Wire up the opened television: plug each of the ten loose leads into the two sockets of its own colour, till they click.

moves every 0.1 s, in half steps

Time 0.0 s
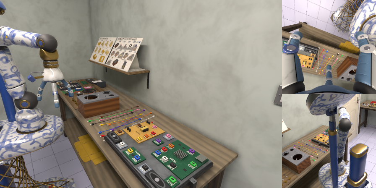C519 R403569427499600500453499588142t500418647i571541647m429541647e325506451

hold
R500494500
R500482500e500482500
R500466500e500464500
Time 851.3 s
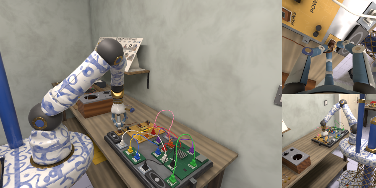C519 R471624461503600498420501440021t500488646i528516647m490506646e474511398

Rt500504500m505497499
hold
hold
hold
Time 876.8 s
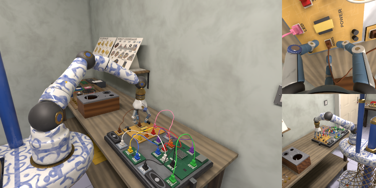C519 R501623478499600501402499519052t500461647i527515647m472516647e432526454

R500462500500498500500
R500446500500496500500
R501434498500492500500
R499420496500488500500
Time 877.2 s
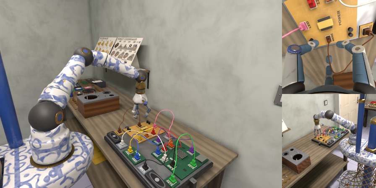C519 R501612478499600501401499516052t500461646i527516647m472516647e431521451

R500408489500484500500e487466476
R503404469498480499500e489460466
R506410443498480499500e493450455
R509428418499480502500
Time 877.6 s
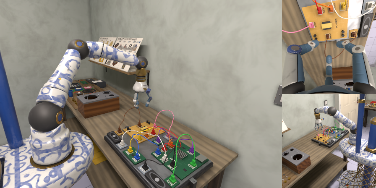C519 R502594474500600500400500503052t500461646i527516647m472516647e428511443

R509444405499480502500
R510456408498482499500
R509462418498484499500
R506470430497488501500
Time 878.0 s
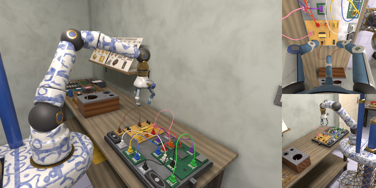C519 R504581452499600501401499488052t500461646i527516647m472516647e428502432

R506476443497492501500
R506480455
R503486467e496496492
R502492484e497502503
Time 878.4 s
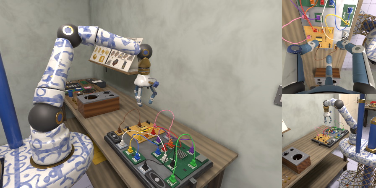C519 R505577442499600500401499484052t500461646i527516647m472516647e427498427

Re498502506
R500500500
hold
hold
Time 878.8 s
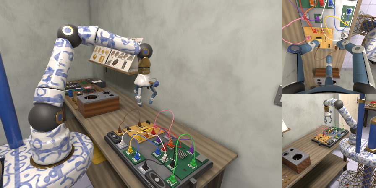C519 R505576441499600500401499484052t500461646i527516647m472516647e427499427

hold
hold
hold
hold
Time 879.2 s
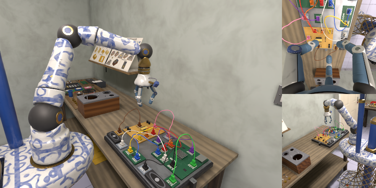C519 R505576441499600500401499484052t500461646i527516647m472516647e427499427

hold
hold
hold
hold
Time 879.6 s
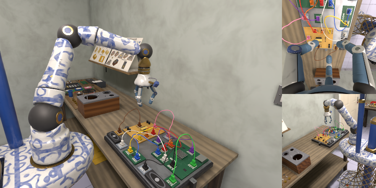C519 R505576441499600500401499484052t500461646i527516647m472516647e427499427

done
